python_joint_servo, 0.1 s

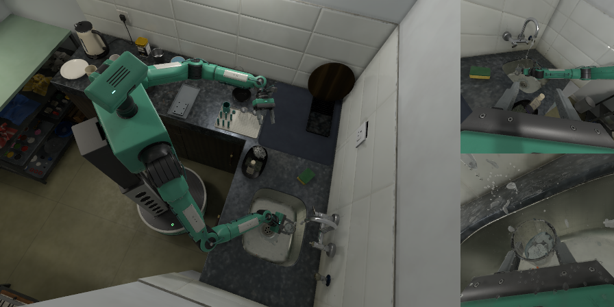R joints 0 42 -13 69 -22 -37 -81, 551 -683 789, 59 -60 -54, -78 -60 -20, 59. L joints 71 6 -72 59 -48 64 -58, 647 -176 1173, -32 -88 -34, -93 22 30, 68. Torso joints 803. Base. Camera 104 -646 2223, 24 35 -91, 86 -50 4
right.servo_j([0.008, 0.728, -0.220, 1.213, -0.377, -0.639, -1.407])
right.gripper.move(0.059)
left.servo_j([1.235, 0.113, -1.255, 1.025, -0.845, 1.117, -1.014])
left.gripper.move(0.068)
torso.move(0.803)
base.move(0.000, 0.000, 0.000)

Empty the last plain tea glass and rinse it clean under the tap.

right.servo_j([0.006, 0.728, -0.219, 1.215, -0.378, -0.640, -1.406])
right.gripper.move(0.049)
